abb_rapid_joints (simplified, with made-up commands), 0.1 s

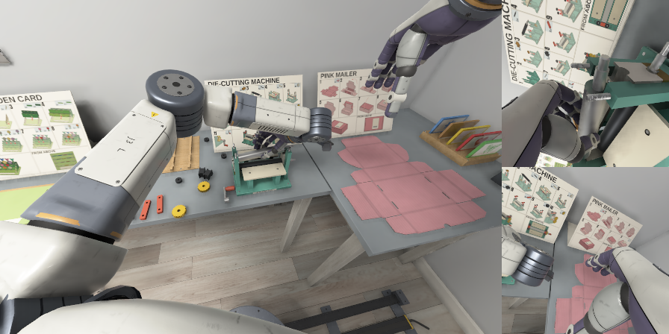R joints 123 42 -80 109 -90 98 -113, 482 -137 404, 0 0 -100, 100 0 0, 96, tips 15 -12 123, 21 106 124, 4 106 125, -13 107 122, -28 104 102. L joints 99 4 -109 78 66 -108 76, 586 83 130, -24 58 -78, -94 -35 3, 21, tips 17 -30 124, 22 -67 126, 3 -66 124, -12 -59 121, -28 -64 110. Torso joints 628. Base. Camera 130 18 539, 67 16 -73, 23 -97 0
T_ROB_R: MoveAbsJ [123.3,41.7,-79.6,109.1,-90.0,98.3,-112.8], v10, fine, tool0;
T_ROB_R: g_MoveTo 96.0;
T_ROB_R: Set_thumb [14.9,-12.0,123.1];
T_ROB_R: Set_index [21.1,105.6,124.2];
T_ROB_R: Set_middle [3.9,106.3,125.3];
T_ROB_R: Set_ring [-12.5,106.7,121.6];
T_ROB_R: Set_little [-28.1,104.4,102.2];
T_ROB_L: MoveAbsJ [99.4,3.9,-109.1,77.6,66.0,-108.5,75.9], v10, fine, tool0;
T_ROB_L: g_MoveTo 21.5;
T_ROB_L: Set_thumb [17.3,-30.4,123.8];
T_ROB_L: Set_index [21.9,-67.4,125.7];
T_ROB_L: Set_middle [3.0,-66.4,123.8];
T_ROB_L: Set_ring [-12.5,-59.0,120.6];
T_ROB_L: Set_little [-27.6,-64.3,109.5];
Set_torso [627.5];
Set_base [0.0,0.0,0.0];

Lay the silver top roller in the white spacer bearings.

T_ROB_R: MoveAbsJ [123.4,41.8,-79.6,109.3,-90.0,98.4,-112.7], v10, fine, tool0;
T_ROB_L: MoveAbsJ [99.1,3.9,-109.1,77.9,65.9,-108.7,76.5], v20, fine, tool0;
T_ROB_L: g_MoveTo 6.0;
T_ROB_L: Set_thumb [22.2,-68.8,104.6];
T_ROB_L: Set_index [19.9,-37.4,112.6];
T_ROB_L: Set_middle [4.0,-54.3,119.5];
T_ROB_L: Set_ring [-12.5,-59.2,120.7];
T_ROB_L: Set_little [-27.6,-65.1,109.5];
Set_base [0.1,-0.1,0.0];
